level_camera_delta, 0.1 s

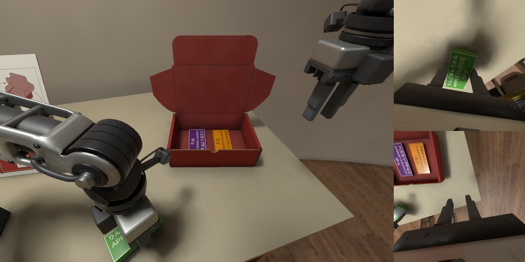R 236 173 248, 0 100 1, 99 0 17, 30. L -118 346 103, -8 99 -7, 68 0 -74, 51. Base. Head -10 42. Camera 378, 0 67 74, 100 0 0

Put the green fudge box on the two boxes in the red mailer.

R500500500 L514468522501486499498 B500500500
